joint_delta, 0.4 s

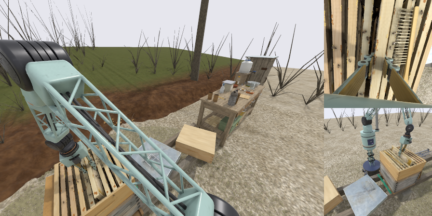R joints -23 50 104 -18 31 39, 750 239 960, 1 -17 -98, 0 -98 17, 25. Torso joints 280. Base. Camera 50 150 1736, 67 -57 -49, -65 -76 0

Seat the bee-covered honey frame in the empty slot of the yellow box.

R499501494502513494494 B500500500
